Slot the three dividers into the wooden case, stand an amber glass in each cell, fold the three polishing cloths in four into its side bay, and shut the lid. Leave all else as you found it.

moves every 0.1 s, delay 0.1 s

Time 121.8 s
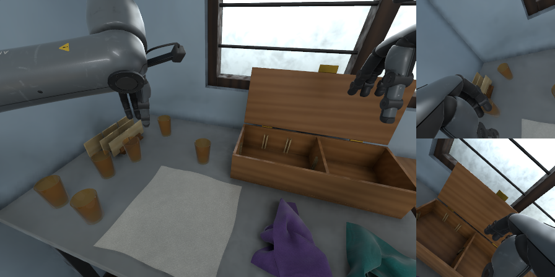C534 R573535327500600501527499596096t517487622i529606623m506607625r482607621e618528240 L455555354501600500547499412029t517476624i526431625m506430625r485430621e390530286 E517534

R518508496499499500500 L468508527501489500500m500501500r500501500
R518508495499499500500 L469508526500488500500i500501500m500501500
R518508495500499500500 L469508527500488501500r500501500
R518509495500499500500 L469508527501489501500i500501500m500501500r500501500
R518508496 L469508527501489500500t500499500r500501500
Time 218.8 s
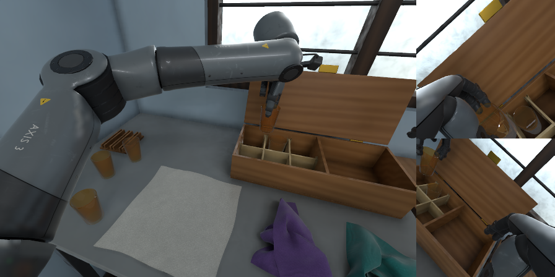C534 R610555319500600500513500599096t517487622i529606623m506607625r482607621e622534212 L550560375500600499462499407047t516486624i526422625m506423625r487458557e456526319 E517534

L542501487501497499500e541501494
L537503488500498499500e535501492
L533505490500498500500e533502490
L527505493501498500500e529506492
L522505494e523506493
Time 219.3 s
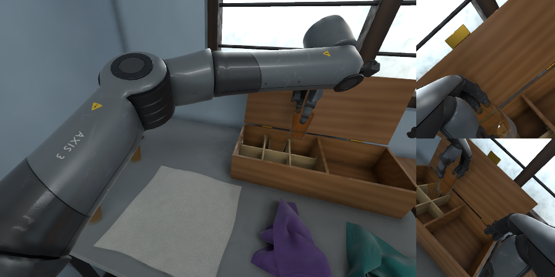C534 R610555319500600500513500599096t517487622i529606623m506607625r482607621e622534212 L570563369500600500466499406047t516486624i526422625m506423625r487458557e476528315 E517534

L518504495500499499500
L514503496
L507501498
L502500499501500500500
hold
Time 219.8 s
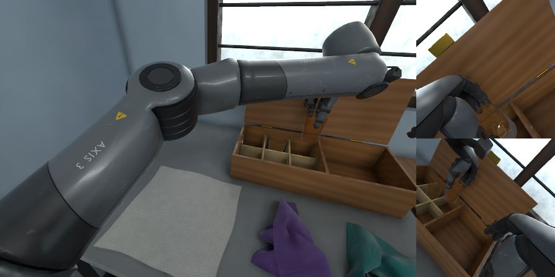C534 R610555319500600500513500599096t517487622i529606623m506607625r482607621e622534212 L576564367500600500467500405047t516486624i526422625m506423625r487458557e482529313 E517534

hold
L500507500
L500515500
L500520500
L500522501
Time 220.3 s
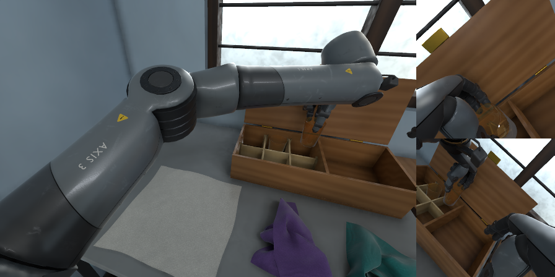C534 R610555319500600500513500599096t517487622i529606623m506607625r482607621e622534212 L577570367500600500467500405047t516486624i526422625m506423625r487458557e482532314 E517534

L500523500
L500523499e499508504
L500522500e501506503
L500520500e500507503
L500517500e500508503
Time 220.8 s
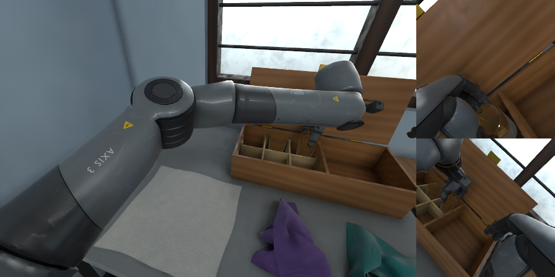C534 R610555319500600500513500599096t517487622i529606623m506607625r482607621e622534212 L577583367500600500467500405047t516486624i526422625m506423625r487458557e481536316 E517534

L500514499e501505502
L500511499
L499508499
L499505500
L500503501
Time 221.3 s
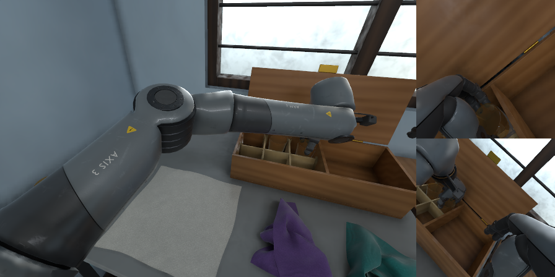C534 R610555319500600500513500599096t517487622i529606623m506607625r482607621e622534212 L577588367500600500467500405047t516486624i526422625m506423625r487458557e480539317 E517534

L500502500
L500502499
hold
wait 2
L500500500t501492499i500504499m500504499
Lt501500500i500501500m500501500
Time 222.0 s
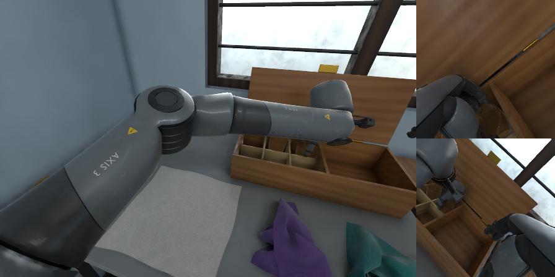C534 R610555319500600500513500599096t517487622i529606623m506607625r482607621e622534212 L577589367500600500467500405047t516486624i526422625m506423625r487458557e480539317 E517534

Lt500501500i500499500m500499500
Lt500501500i500498500m500498500
Lt500501500i500498500m500497500
Lt500502500i500497500m500497500
Lt500504500i500496500m500496500
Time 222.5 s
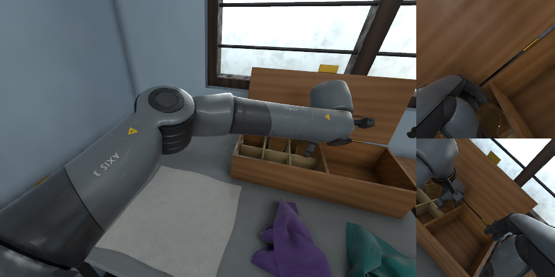C534 R610555319500600500513500599096t517487622i529606623m506607625r482607621e622534212 L577590367500600500467500405052t517488624i527419625m506420625r487458557e480539317 E517534

Lt500503500
Lt500501500i500499500m500497500r500501504
Lr500501505
hold
Lm500498500
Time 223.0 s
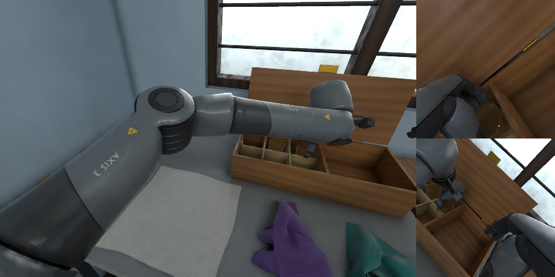C534 R610555319500600500513500599096t517487622i529606623m506607625r482607621e622534212 L577590367500600500467500405058t517491624i527416625m506418625r487459561e480539317 E517534

hold
Lm500497500
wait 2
L499497500
L499494500
L500492500
L500490500
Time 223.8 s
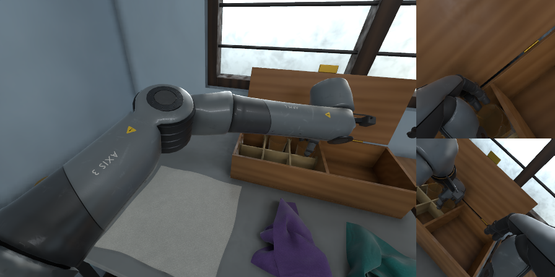C534 R610555319500600500513500599096t517487622i529606623m506607625r482607621e622534212 L577587367500600500468500405059t517491624i527416625m506415625r487459562e480538317 E517534

L498486499m500501500r500501502
L493483499i500499500r500501503
L486481500r500500503
L480481501t500501500i500498500m500499500r500500502
L472483502r500500502e472486506
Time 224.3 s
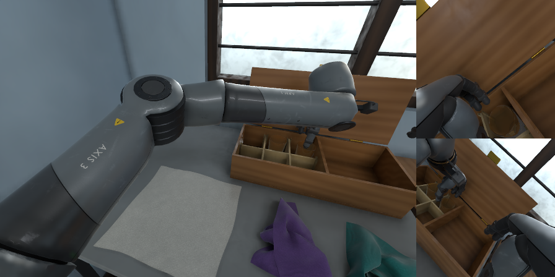C534 R610555319500600500513500599096t517487622i529606623m506607625r482607621e622534212 L571578367500600500467501405059t517491624i527415625m506416625r487460565e474534318 E517534

L465485502t500502500i500498500m500498500e464485506
L459488503
L456491504499500501500t500503500i500498500m500498500
L454494505
L453496504t500502500i500498500m500498500
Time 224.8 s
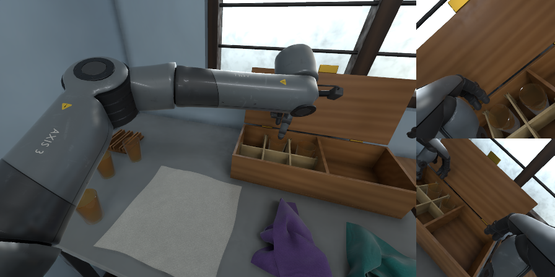C534 R610555319500600500513500599096t517487622i529606623m506607625r482607621e622534212 L549572369500600500467500406065t516494624i527413625m506413625r487460567e452529321 E517534

L451498504499500500500m500498500e455497497
L451499504t500502500i500498500m500498500e456496493
L451498504m500498500
L451499504t500503500i500498500m500498500
L451499504
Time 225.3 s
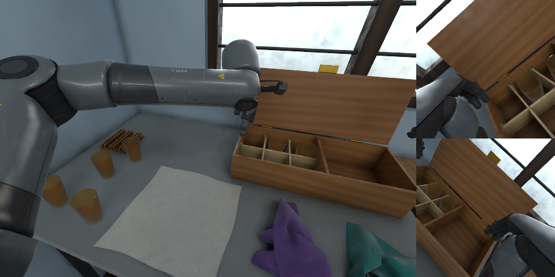C534 R610555319500600500513500599096t517487622i529606623m506607625r482607621e622534212 L522571371501600500467500406069t516496624i527410625m506410625r487460567e426529317 E517534

L451498504t500502500i500498500m500498500
L451498504
L452499504t501502500i500498500m500498500e467499479
L452499504m500498500
L451498504t500503500i500498500m500498500
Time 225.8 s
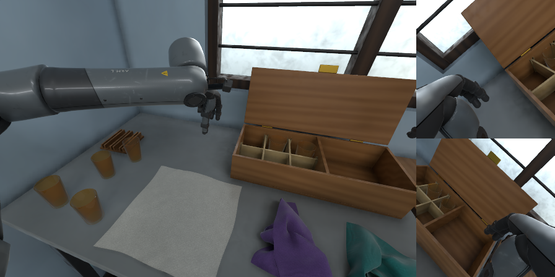C534 R610555319500600500513500599096t517487622i529606623m506607625r482607621e622534212 L494570374500600500467500406074t517499624i528408625m506408625r487460567e406530305 E517534

L452499504t500502500m500498500
L452501504
L454503504
L456504503
L456506503
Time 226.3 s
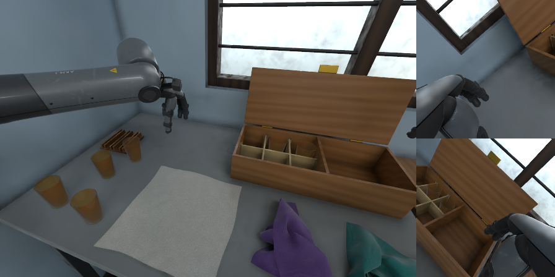C534 R610555319500600500513500599096t517487622i529606623m506607625r482607621e622534212 L468571376500600500467500406078t517501624i528407625m506406625r487460567e392532291 E517534

L456507502
L457508502
L458508502
L459509502499499500500
L463511502
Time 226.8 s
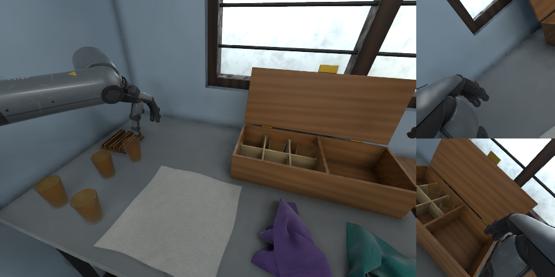C534 R610555319500600500513500599096t517487622i529606623m506607625r482607621e622534212 L444576377500600500468500405078t517501624i528407625m506406625r487460567e385533279 E517534

L470514502
L476518501
L485520501
L492521500
L497519500
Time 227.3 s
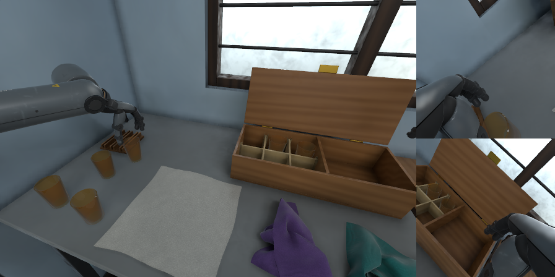C534 R610555319500600500513500599096t517487622i529606623m506607625r482607621e622534212 L433586378500600500468500405078t517501624i528407625m506406625r487460567e383534275 E517534

L499515500
L500511500
L501508499
L501504500
L500501500
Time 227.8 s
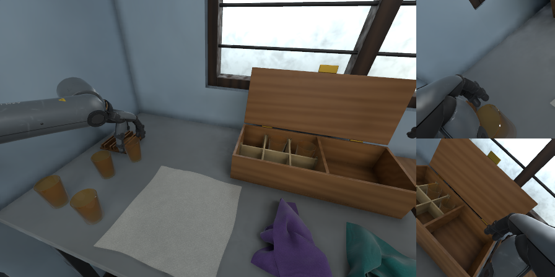C534 R610555319500600500513500599096t517487622i529606623m506607625r482607621e622534212 L433591378500600500468500405078t517501624i528407625m506406625r487460567e383534275 E517534

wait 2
Lt500495500i500503500m500505500
hold
Li500503500m500505500
Lt500496500i500504500m500505500
Lt500496500m500505500
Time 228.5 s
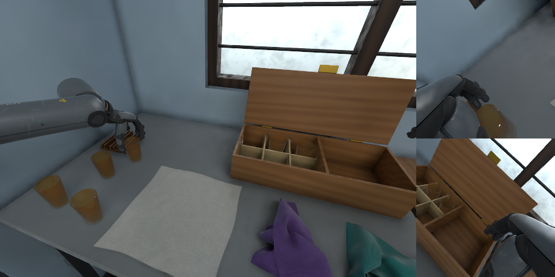C534 R610555319500600500513500599096t517487622i529606623m506607625r482607621e622534212 L433592378500600500468500405068t517496624i527410625m506412625r487460567e383534275 E517534

Lt500496500i500503500m500505500
Lt500496500i500504500m500505500
Lt500496500m500505500
Lt500496500i500504500m500505500
Lt500496500i500504500m500505500
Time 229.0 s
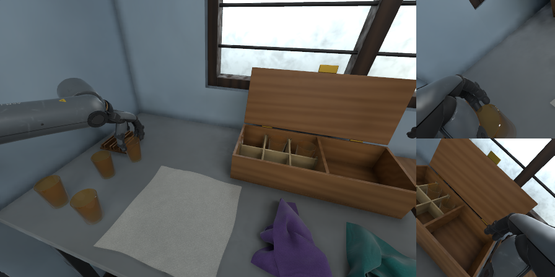C534 R610555319500600500513500599096t517487622i529606623m506607625r482607621e622534212 L433591378500600500468500405056t517490624i527416625m506420625r487460567e383534275 E517534

Lt500496500i500504500m500505500
Lt500501500i500504500m500505500
Li500505500m500500499
Li500505500
Li499506500m500499500
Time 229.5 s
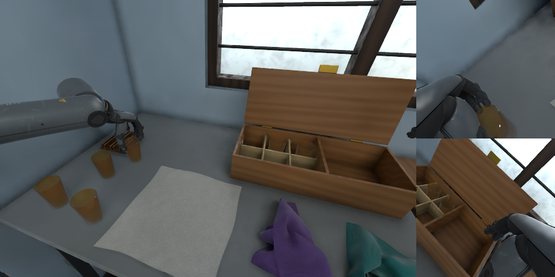C534 R610555319500600500513500599096t517487622i529606623m506607625r482607621e622534212 L433591378500600500468500405052t517490624i526423625m506422624r487460567e383534275 E517534

Li499506500
Lt500495500i500502499m500501500
Lt500488499i500503499m500504499r500500498
Lt501482498i500506498m500507498r500500497
Li499508498
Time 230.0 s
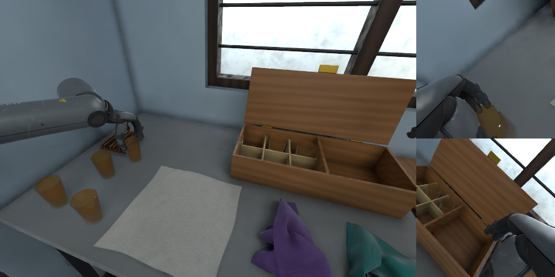C534 R610555319500600500513500599096t517487622i529606623m506607625r482607621e622534212 L433592378500600500468500405048t516488623i526424625m506423624r487460565e383534275 E517534

Lt502484498i499511498m500509498r500500497
Lr500500497
Li499510499
Lt501483498r500500497
hold
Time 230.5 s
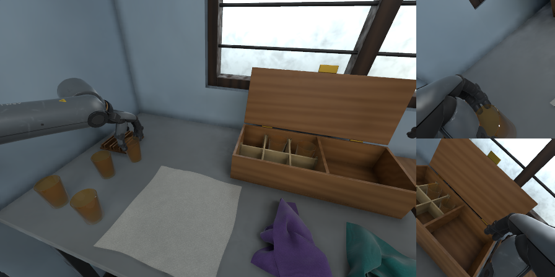C534 R610555319500600500513500599096t517487622i529606623m506607625r482607621e622534212 L433592378500600500468500405047t517488623i526425625m506424624r487460561e383534275 E517534

L500496500
L500490500r500499498
L500483500
L500477500
L500472500r500499498
